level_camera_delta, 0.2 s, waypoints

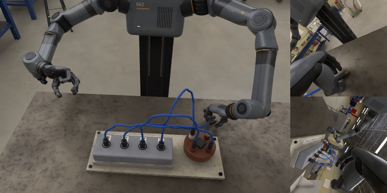R -305 628 652, 33 17 -93, 94 -10 32, 38, tips 17 20 124, 26 74 125, 6 74 125, -13 40 67. L 307 834 675, -15 99 -1, 55 7 -83, 33, tips 17 -22 123, 26 -72 125, 6 -71 125, -13 -40 67. Base. Camera 856, 0 71 71, 100 0 0

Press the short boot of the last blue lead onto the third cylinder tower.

R500501500500500500501t500500500i500501500m500500500r500499500 L500501500499500501499t500500500i500500500r500500498 B500500500
